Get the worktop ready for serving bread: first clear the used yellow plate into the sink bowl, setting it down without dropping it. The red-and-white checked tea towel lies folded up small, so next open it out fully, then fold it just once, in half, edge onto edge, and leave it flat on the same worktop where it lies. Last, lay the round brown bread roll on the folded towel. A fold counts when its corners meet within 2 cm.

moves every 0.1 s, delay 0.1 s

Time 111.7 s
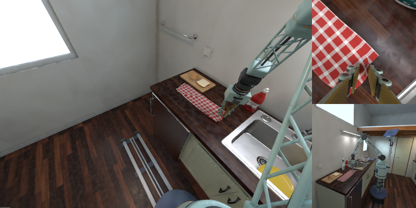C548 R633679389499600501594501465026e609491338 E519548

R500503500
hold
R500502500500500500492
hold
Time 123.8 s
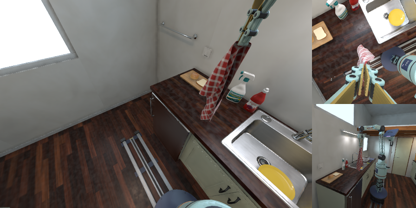C548 R585541371500600500497500400002e562441257 E519548

hold
hold
hold
hold
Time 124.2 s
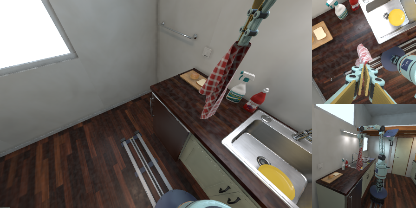C548 R585541371500600500497500400002e562441257 E519548

hold
hold
hold
hold
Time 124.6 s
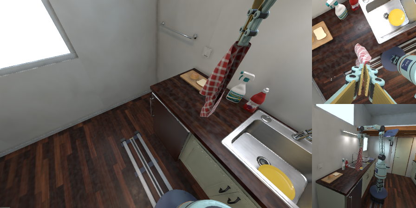C548 R585541371500600500497500400002e562441257 E519548

hold
hold
hold
hold
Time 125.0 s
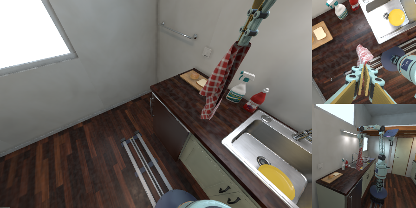C548 R585541371500600500497500400002e562441257 E519548

hold
hold
hold
hold
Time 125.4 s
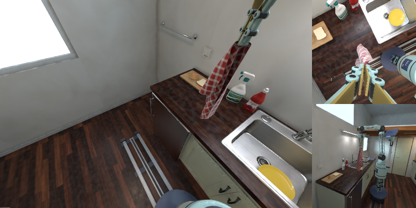C548 R585541371500600500497500400002e562441257 E519548

hold
hold
hold
hold
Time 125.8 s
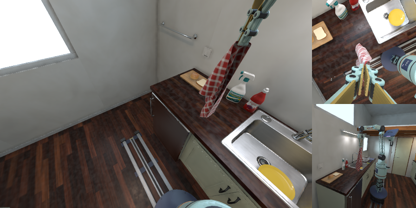C548 R585541371500600500497500400002e562441257 E519548

hold
hold
hold
hold
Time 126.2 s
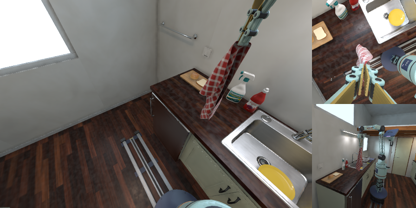C548 R585541371500600500497500400002e562441257 E519548

hold
hold
hold
hold
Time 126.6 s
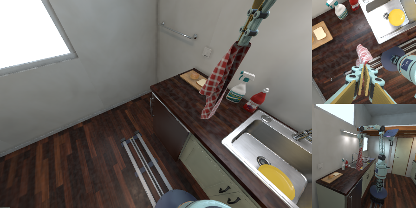C548 R585541371500600500497500400002e562441257 E519548

hold
hold
hold
hold
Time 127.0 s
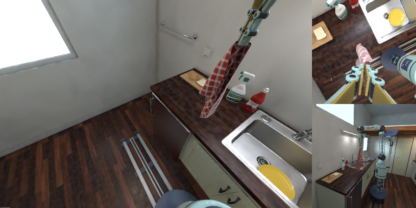C548 R585541371500600500497500400002e562441257 E519548

hold
hold
hold
hold
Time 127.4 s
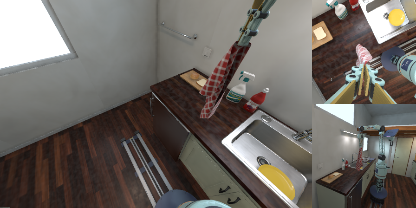C548 R585541371500600500497500400002e562441257 E519548

hold
hold
hold
hold
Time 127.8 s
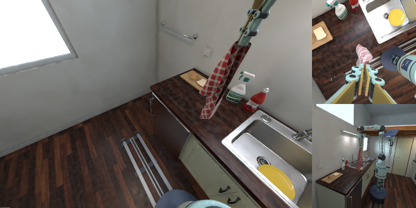C548 R585541371500600500497500400002e562441257 E519548

hold
hold
hold
hold
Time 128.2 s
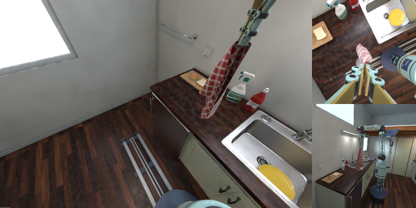C548 R585541371500600500497500400002e562441257 E519548

hold
hold
hold
R497503491500499500500
R493506481500498500500
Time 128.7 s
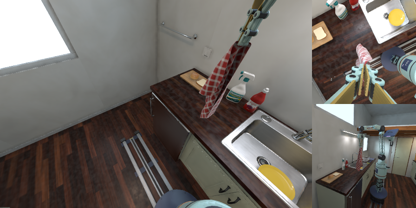C548 R585541371500600500497500400002e562441256 E519548

R491507476501498500500
R492507477501497500500
R493508478499497500500
R492508478499498500500
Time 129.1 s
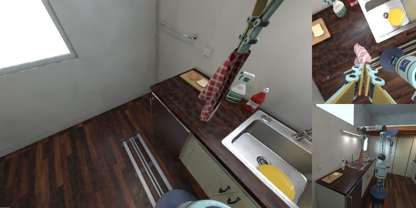C548 R582544361500600501501501400002e560440247 E519548

R492508478499498500500
R492509478499497501500
R493514484499497501500
R495520491499497500500
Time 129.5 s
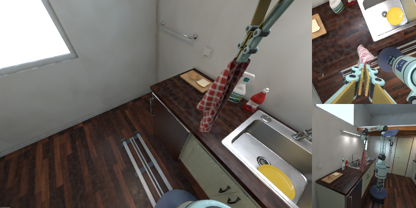C548 R578548352500600501505501400002e558439239 E519548

R497524501499498500500
R499525509500498500500
R500528518
R500531525
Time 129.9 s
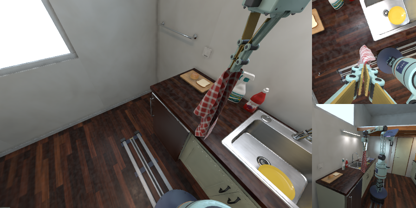C548 R577559353500600500508500400002e558439241 E519548

R500532531
R499531533501500500500
R499531533
R499531533
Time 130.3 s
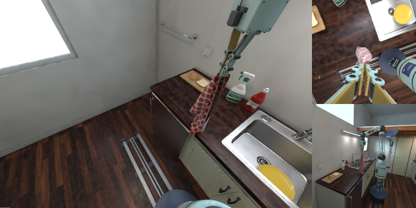C548 R577574368500600498508498400002e561442263 E519548

R499531533502501500500
R499531533
R500532534
R500532534
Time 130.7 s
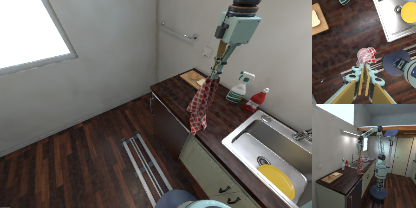C548 R577588382500600498508498400002e563447281 E519548

R500531534
R499531534503501500500
R499532533
R499531534
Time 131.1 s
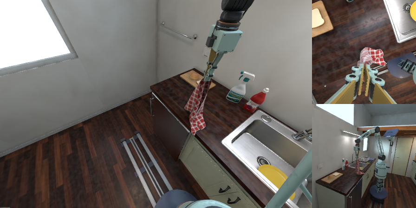C548 R576602396500600498507498400002e565454299 E519548

R499531534502501500500
R499532534
R500531534
R500531534
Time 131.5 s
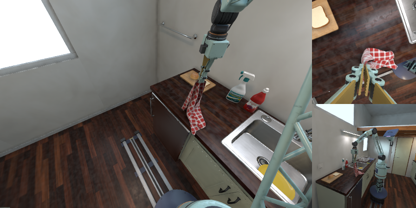C548 R576615411500600498506498400002e566463316 E519548

R499531534502501500500
R499531534
R499531535
R500531535503501500500
